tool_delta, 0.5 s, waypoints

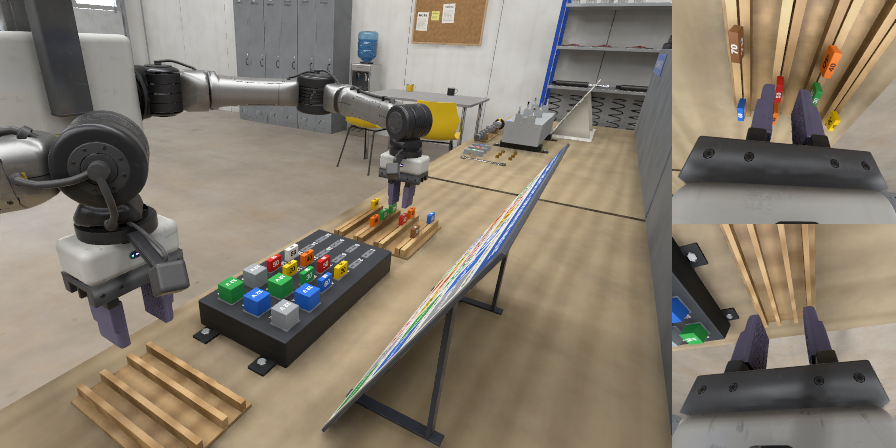R -201 274 357, 0 100 0, -55 0 -84, 40. L 156 323 872, 0 100 0, -84 0 54, 22. Base. Camera 409, 1 41 91, 100 -3 0

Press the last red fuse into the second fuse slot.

R500500500 L482496516500499500500 B500500500
